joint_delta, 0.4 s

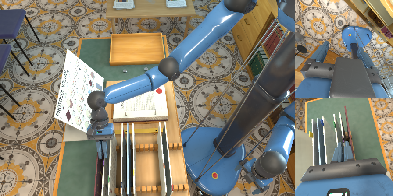R joints -2 46 51 36 -79 116, 749 -66 252, 28 59 -76, 90 -43 0, 9. L joints 19 -22 137 0 -115 -19, 269 281 167, 0 0 -100, 0 -100 0, 94. Torso joints 825. Base. Camera 743 282 1105, -27 -49 -83, -88 48 1

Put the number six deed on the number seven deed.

R494506448480533480501 B500500500
